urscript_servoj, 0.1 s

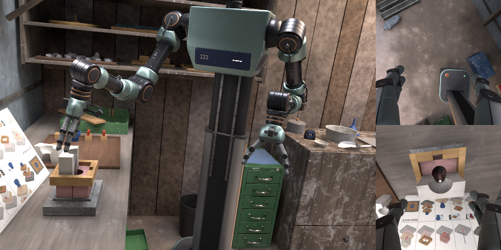R joints 27 11 84 0 -104 -33, 574 -352 1021, 11 -18 -98, 88 48 1, 122, tips 0 -70 146, 12 69 147, -12 69 147. L joints -41 8 142 4 -84 97, 270 251 977, 30 0 -95, 0 -100 0, 126, tips 0 75 145, 12 -74 147, -12 -74 147. Torso joints 880. Base. Camera 1341 369 1377, -90 -36 -26, -39 91 10
servoj([0.4798, 0.1883, 1.4599, -0.0075, -1.8188, -0.5736]) # right
rq_move(9) # right
set_thumb([0.000, -0.070, 0.146]) # right
set_index([0.012, 0.069, 0.147]) # right
set_middle([-0.012, 0.069, 0.147]) # right
servoj([-0.7123, 0.1438, 2.4821, 0.0751, -1.4615, 1.6855]) # left
rq_move(0) # left
set_thumb([0.000, 0.075, 0.145]) # left
set_index([0.012, -0.074, 0.147]) # left
set_middle([-0.012, -0.074, 0.147]) # left
set_torso([0.880])
set_base([0.000, 0.000, 0.0000])

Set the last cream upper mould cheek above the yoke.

servoj([0.4724, 0.2804, 1.4938, 0.0991, -1.8910, -0.4208]) # right
servoj([-0.7129, 0.1401, 2.4831, 0.0728, -1.4620, 1.6825]) # left
set_base([0.000, 0.000, 0.0005])
